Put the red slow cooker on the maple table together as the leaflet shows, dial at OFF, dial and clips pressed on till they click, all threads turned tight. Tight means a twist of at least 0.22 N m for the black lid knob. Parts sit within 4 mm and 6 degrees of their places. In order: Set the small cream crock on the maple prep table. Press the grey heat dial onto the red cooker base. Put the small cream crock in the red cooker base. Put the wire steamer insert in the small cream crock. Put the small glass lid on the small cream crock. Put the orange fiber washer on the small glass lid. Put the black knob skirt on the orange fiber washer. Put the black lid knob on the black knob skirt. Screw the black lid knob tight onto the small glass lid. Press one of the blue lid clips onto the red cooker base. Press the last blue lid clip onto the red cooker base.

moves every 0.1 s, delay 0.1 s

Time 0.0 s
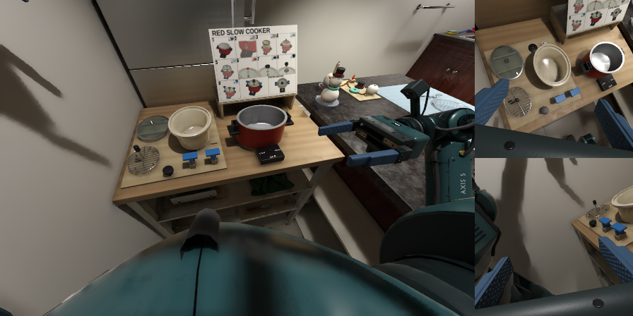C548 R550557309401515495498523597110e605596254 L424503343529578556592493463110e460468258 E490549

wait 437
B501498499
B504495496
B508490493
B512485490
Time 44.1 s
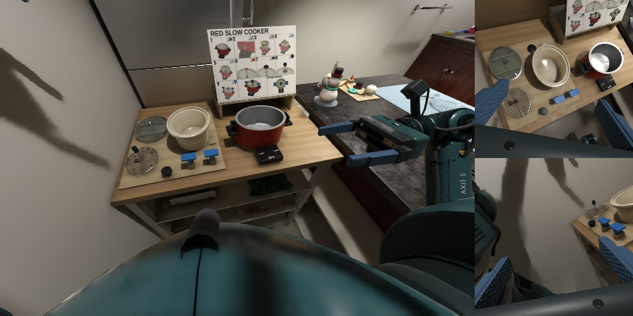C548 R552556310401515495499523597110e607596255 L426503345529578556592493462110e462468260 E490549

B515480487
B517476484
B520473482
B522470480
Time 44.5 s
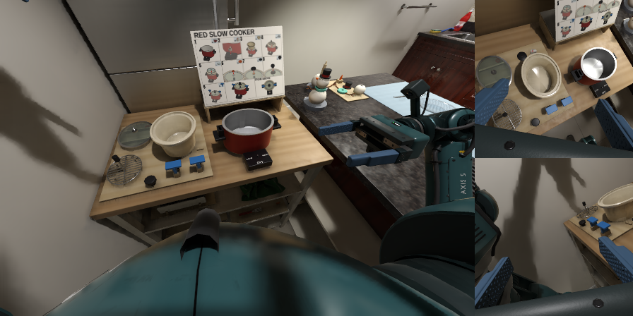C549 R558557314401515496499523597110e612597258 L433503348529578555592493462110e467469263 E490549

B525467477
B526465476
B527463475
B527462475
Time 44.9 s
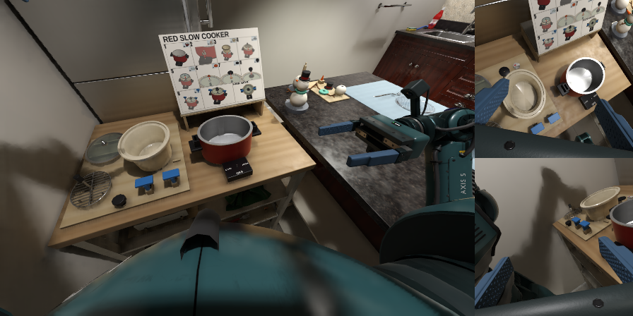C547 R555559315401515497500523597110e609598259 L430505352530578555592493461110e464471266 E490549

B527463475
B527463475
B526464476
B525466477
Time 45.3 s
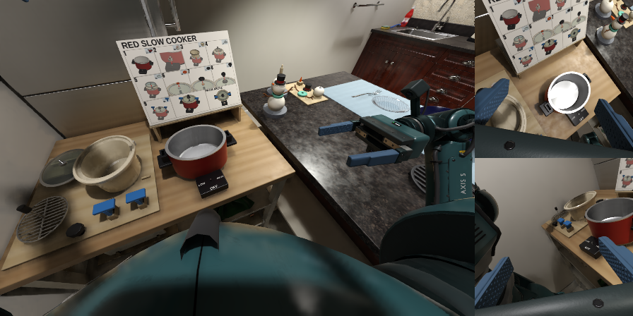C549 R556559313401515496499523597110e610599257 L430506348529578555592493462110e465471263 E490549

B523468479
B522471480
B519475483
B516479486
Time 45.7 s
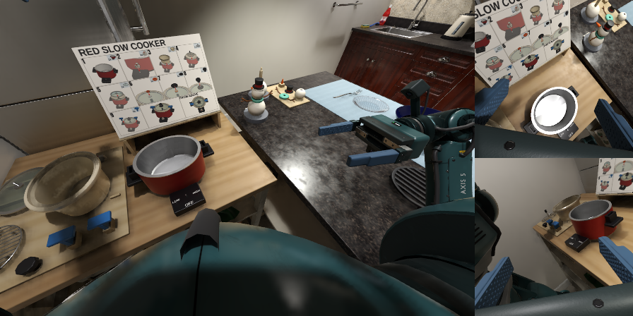C549 R549558312401515496500523597110e603597256 L424504347529578555592493461110e458469262 E490549

B513483488
B509488491
B506492495
hold
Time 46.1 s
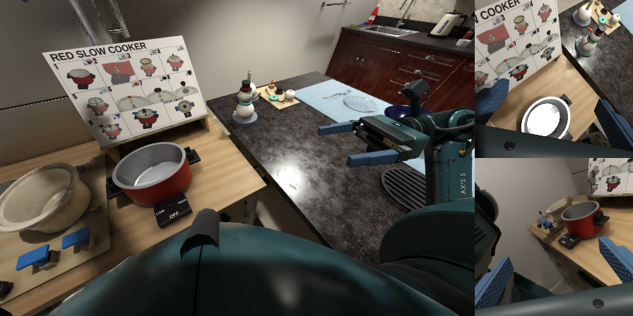C548 R551556311401515495498523597110e605596256 L425503345529578556592493463110e460468260 E490549

hold
hold
hold
hold
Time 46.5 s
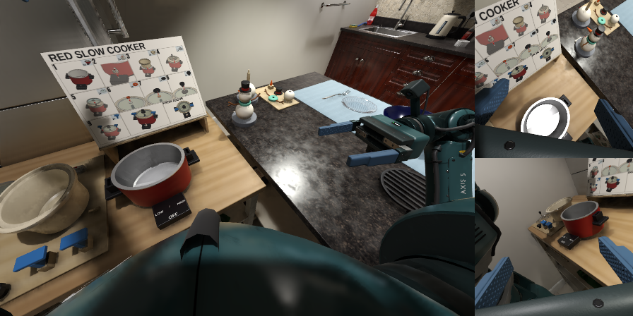C548 R550559309401515495498523597110e605599254 L424505343529578556592493462110e460471259 E490549

hold
hold
hold
hold
hold
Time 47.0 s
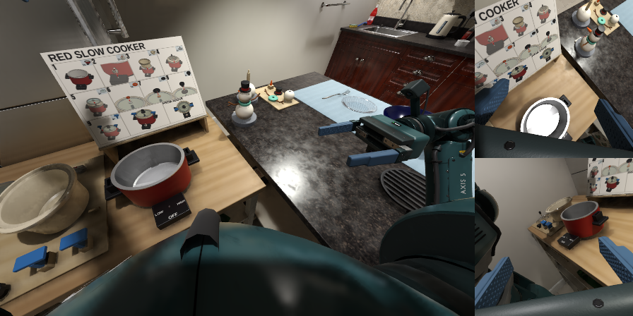C548 R550559309401515495498523597110e605599254 L424505343529578556592493462110e460471258 E490549

hold
hold
hold
hold
hold
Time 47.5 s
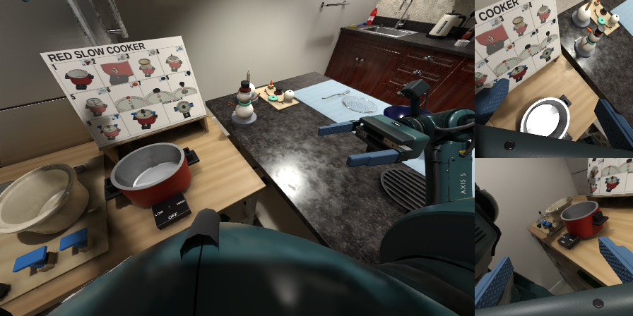C548 R550559309401515495498523597110e605599254 L424505343529578556592493462110e460471258 E490549

hold
hold
hold
hold
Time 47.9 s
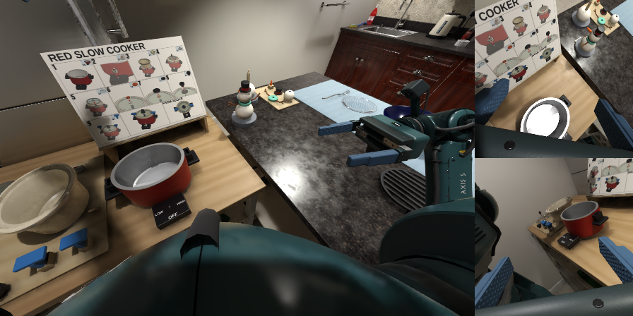C548 R550559309401515495498523597110e605599254 L424505343529578556592493462110e460471258 E490549

hold
hold
hold
hold
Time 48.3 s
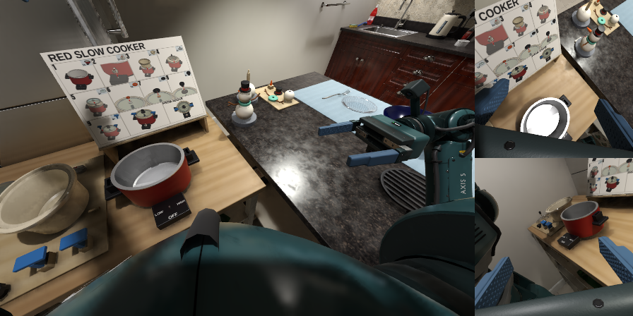C548 R550559309401515495498523597110e605599254 L424505343529578556592493462110e460471258 E490549

hold
hold
hold
hold
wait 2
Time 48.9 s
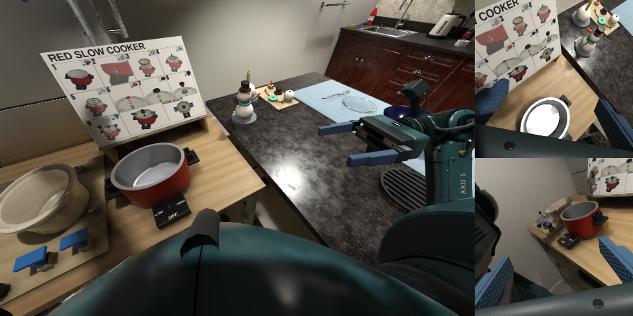C548 R550559309401515495498523597110e605599254 L424505343529578556592493462110e460471258 E490549

hold
hold
hold
hold
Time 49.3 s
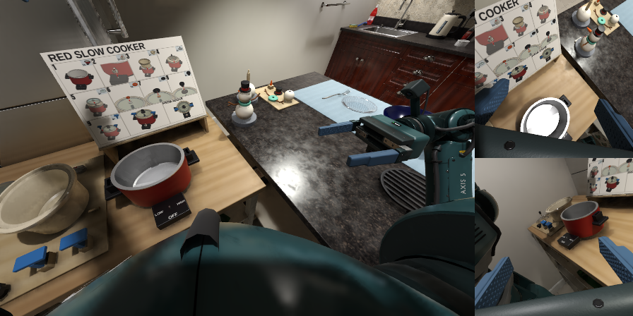C548 R550559309401515495498523597110e605599254 L424505343529578556592493462110e460471258 E490549

hold
hold
hold
hold
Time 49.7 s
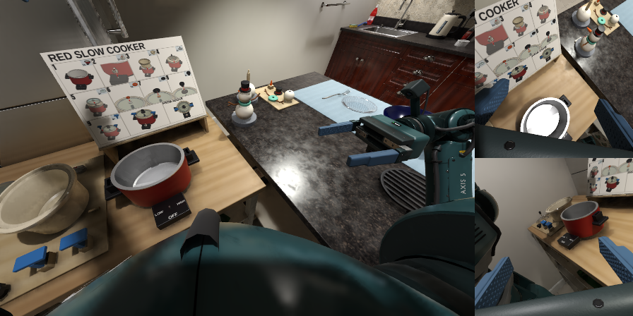C548 R550559309401515495498523597110e605599254 L424505343529578556592493462110e460471258 E490549

hold
E508500
E521500
E530500
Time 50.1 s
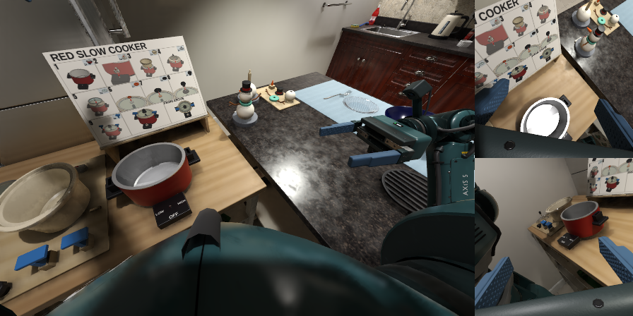C548 R550559309401515495499523597110e605599254 L425505344529578555592493462110e460471259 E492549

E525500
hold
hold
hold
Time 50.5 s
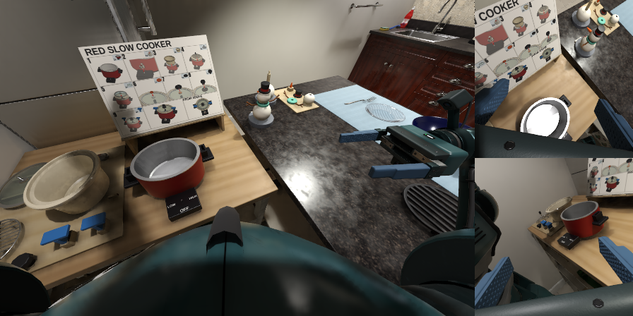C549 R558557306401515505508523597110e607597246 L436504353534578552588493453110e463469265 E497549

hold
hold
hold
hold
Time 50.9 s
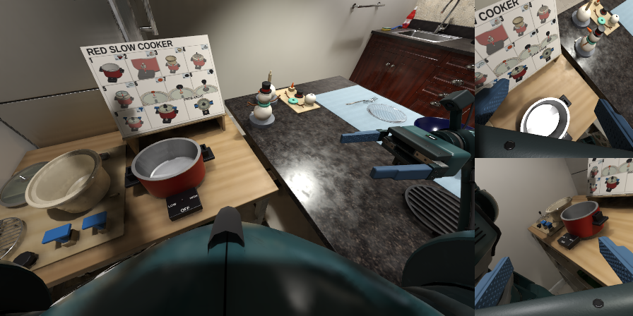C549 R558557306401515505509523597110e607597245 L437504353535578552588493453110e463469265 E497549

hold
hold
hold
hold
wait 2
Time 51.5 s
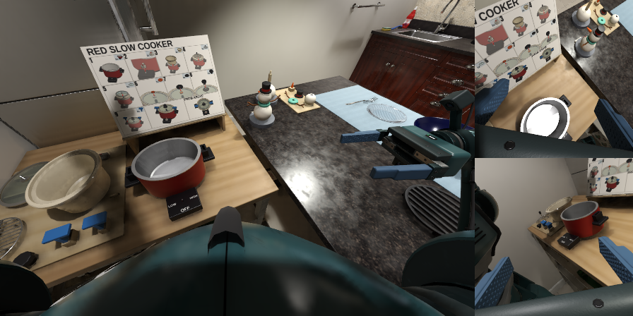C549 R558557306401515505509523597110e607597245 L437504353535578552588493453110e463469265 E497549

hold
hold
hold
hold
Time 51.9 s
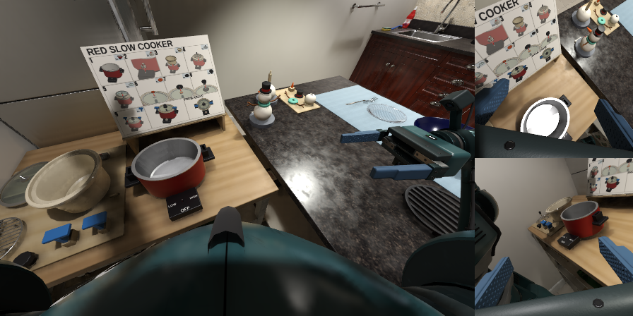C549 R558557306401515506509523597110e607597245 L437504353535578552588493453110e463469265 E497549

hold
hold
hold
hold
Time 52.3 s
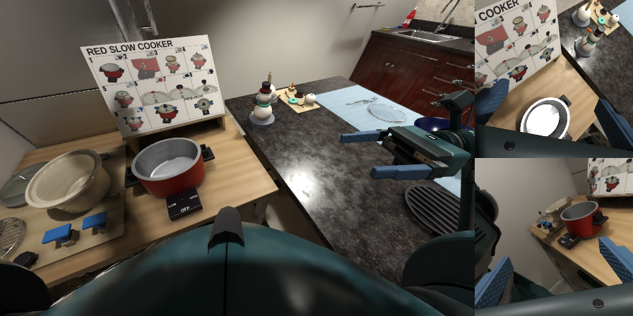C549 R558557306401515505509523597110e607597245 L437504353535578552588493453110e463469265 E497549

hold
hold
hold
hold
hold
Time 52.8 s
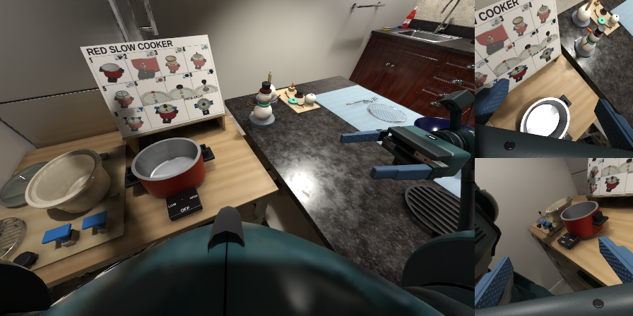C549 R558557306401515506509523597110e607597245 L437504353535578552588493453110e463469265 E497549

hold
hold
hold
hold
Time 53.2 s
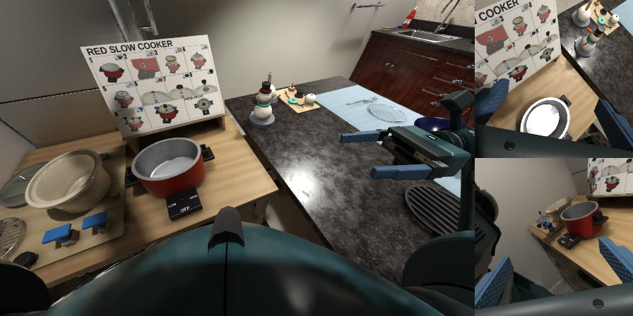C549 R558557306401515505509523597110e607597245 L437504353535578552588493453110e463469265 E497549

hold
hold
hold
hold
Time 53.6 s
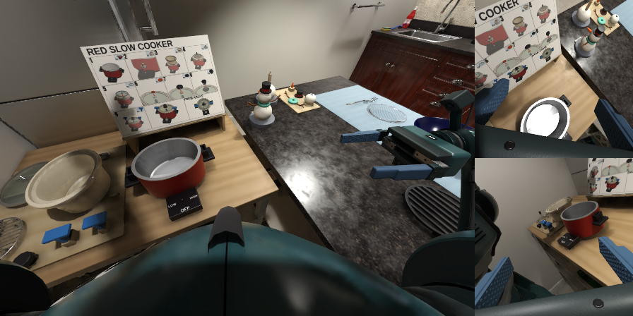C549 R558557306401515505509523597110e607597245 L437504353535578552588493453110e463469265 E497549

hold
hold
hold
hold
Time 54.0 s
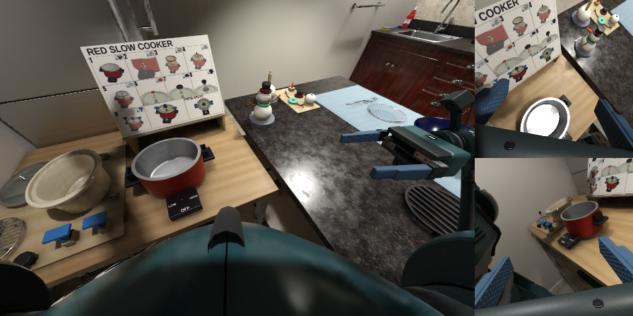C549 R558557306401515505509523597110e607597245 L437504353535578552588493453110e463469265 E497549

hold
hold
hold
hold
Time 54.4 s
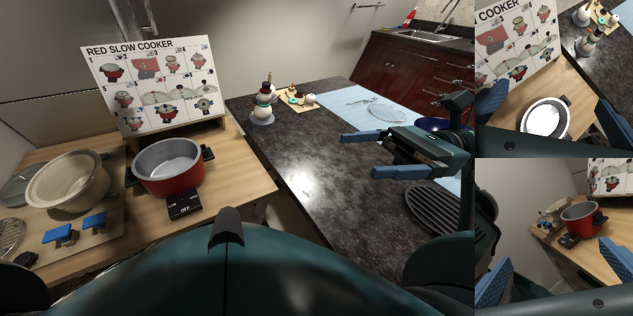C549 R558557306401515505509523597110e607597245 L437504353535578552588493453110e463469265 E497549

hold
hold
hold
hold
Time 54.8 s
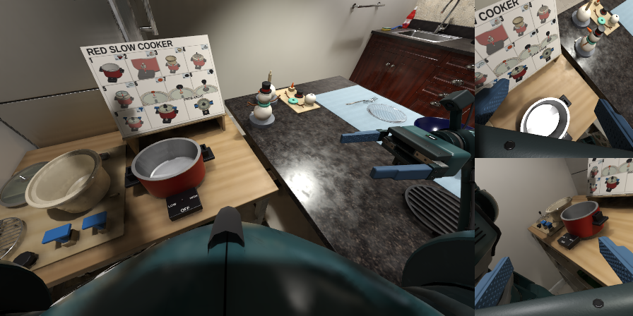C549 R558557306401515505509523597110e607597245 L437504353535578552588493453110e463469265 E497549

hold
hold
hold
hold
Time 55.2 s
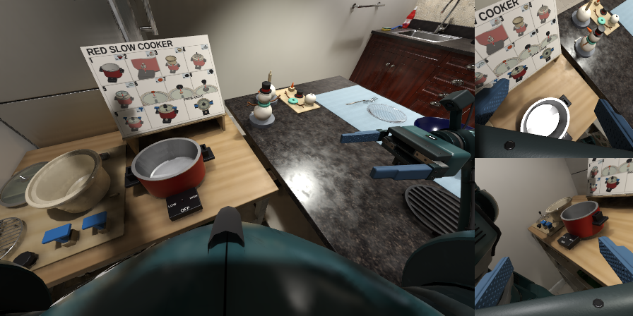C549 R558557306401515506509523597110e607597245 L437504353535578552588493453110e463469265 E497549

hold
hold
hold
hold
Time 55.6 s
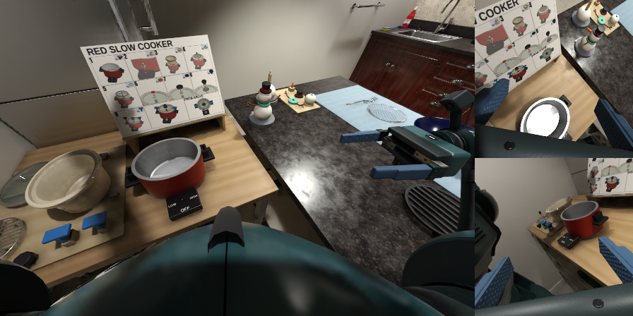C549 R558557306401515506509523597110e607597245 L437504353535578552588493453110e463469265 E497549

hold
hold
hold
hold
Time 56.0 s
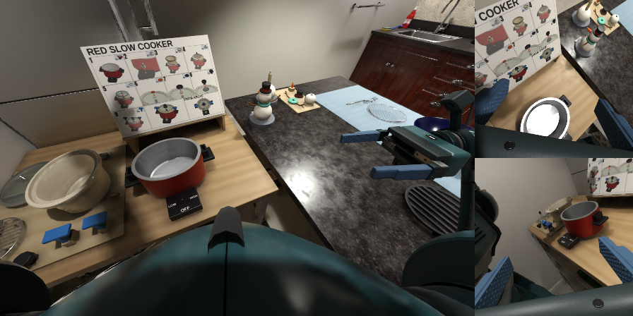C549 R558557306401515506509523597110e607597245 L437504353535578552588493453110e463469265 E497549

hold
hold
hold
hold
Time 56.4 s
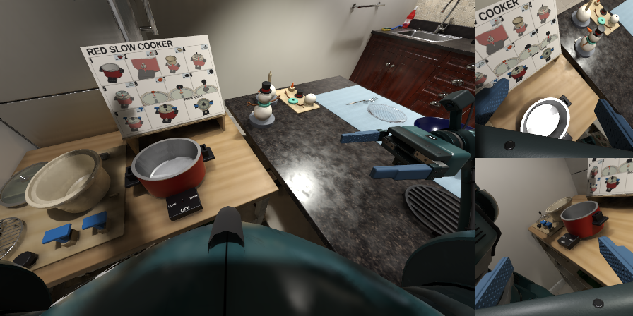C549 R558557306401515506509523597110e607597245 L437504353535578552588493453110e463469265 E497549

hold
hold
hold
hold
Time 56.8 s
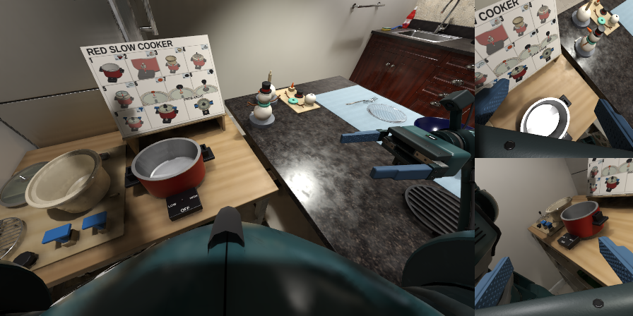C549 R558557306401515506509523597110e607597245 L437504353535578552588493453110e463469265 E497549

hold
hold
hold
hold
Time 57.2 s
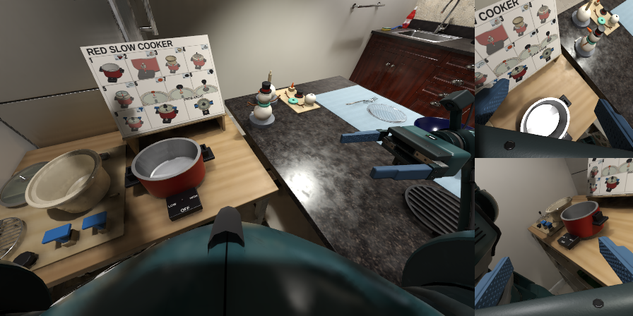C549 R558557306401515506509523597110e607597245 L437504353535578552588493453110e463469265 E497549

hold
hold
hold
hold
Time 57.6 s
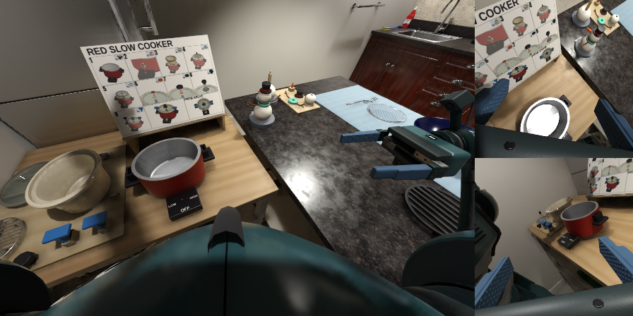C549 R558557306401515506509523597110e607597245 L437504353535578552588493453110e463469265 E497549

hold
hold
hold
hold
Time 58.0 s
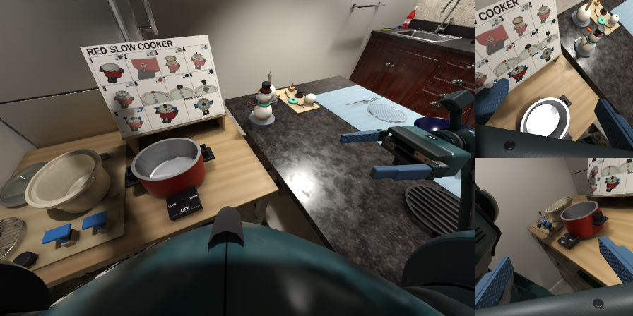C549 R558557306401515506509523597110e607597245 L437504353535578552588493453110e463469265 E497549

hold
hold
hold
hold
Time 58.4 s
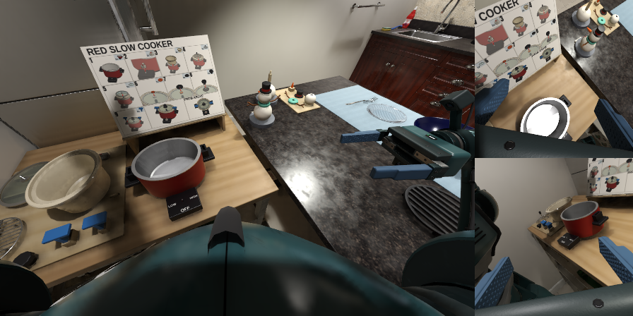C549 R558557306401515506509523597110e607597245 L437504353535578552588493453110e463469265 E497549

hold
hold
hold
hold
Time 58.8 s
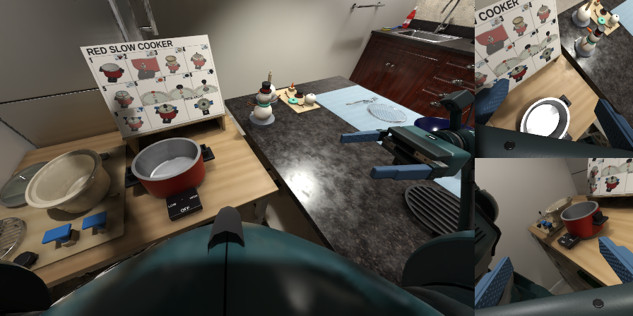C549 R558557306401515505509523597110e607597245 L437504353535578552588493453110e463469265 E497549

hold
hold
hold
hold
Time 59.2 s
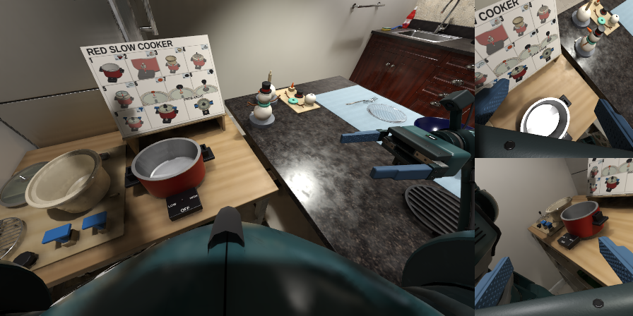C549 R558557306401515505509523597110e607597245 L437504353535578552588493453110e463469265 E497549

hold
hold
hold
hold
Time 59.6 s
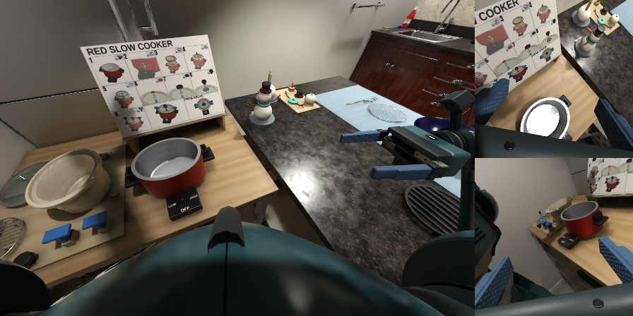C549 R558557306401515505509523597110e607597245 L437504353535578552588493453110e463469265 E497549

hold
hold
hold
hold
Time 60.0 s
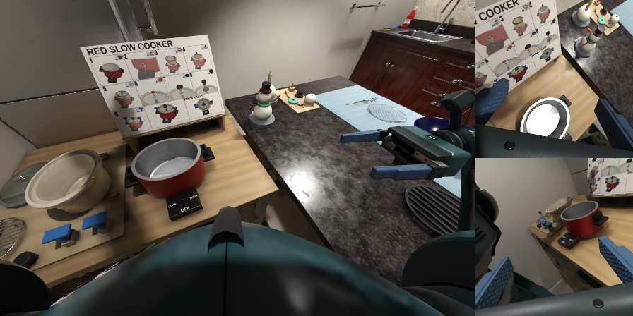C549 R558557306401515506509523597110e607597245 L437504353535578552588493453110e463469265 E497549

hold
hold
hold
hold
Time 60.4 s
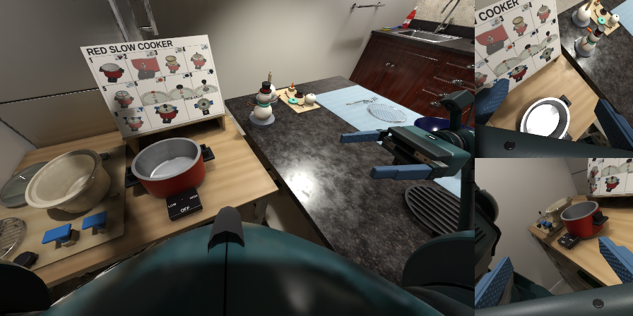C549 R558557306401515506509523597110e607597245 L437504353535578552588493453110e463469265 E497549

hold
hold
hold
hold
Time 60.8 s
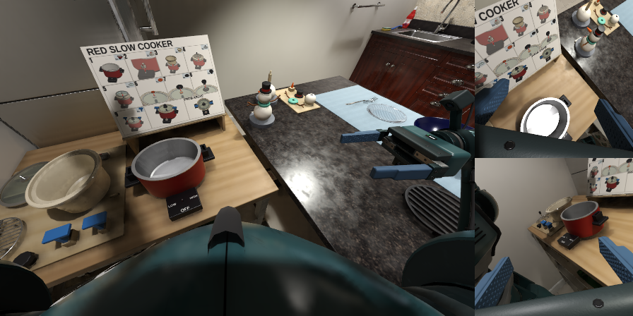C549 R558557306401515506509523597110e607597245 L437504353535578552588493453110e463469265 E497549

hold
hold
hold
hold
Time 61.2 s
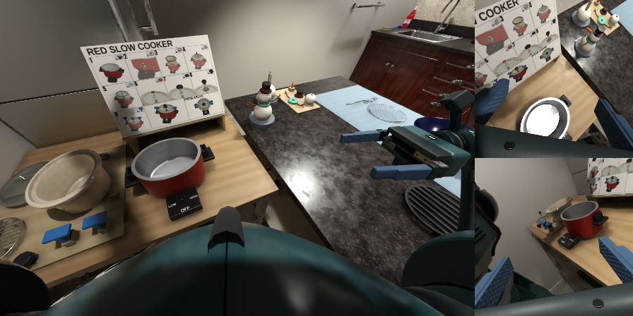C549 R558557306401515505509523597110e607597245 L437504353535578552588493453110e463469265 E497549

hold
hold
hold
hold
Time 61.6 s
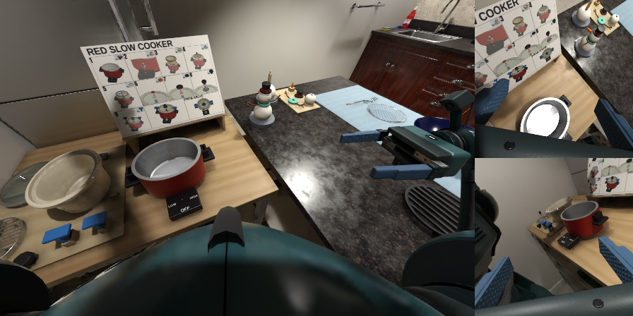C549 R558557306401515505509523597110e607597245 L437504353535578552588493453110e463469265 E497549

hold
hold
hold
hold
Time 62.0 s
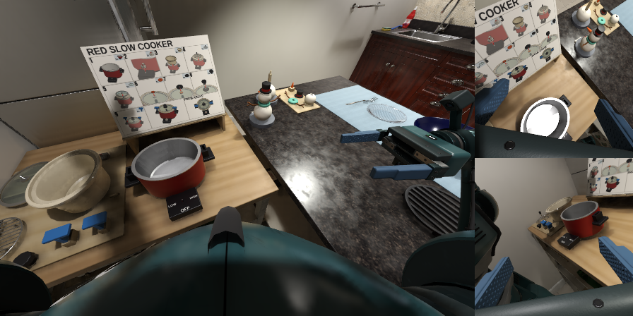C549 R558557306401515505509523597110e607597245 L437504353535578552588493453110e463469265 E497549

hold
hold
hold
hold
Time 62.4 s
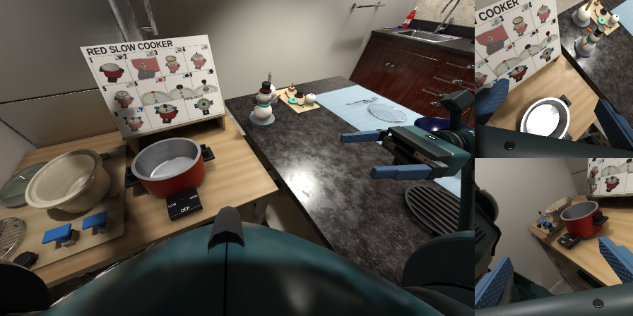C549 R558557306401515506509523597110e607597245 L437504353535578552588493453110e463469265 E497549

hold
hold
hold
hold
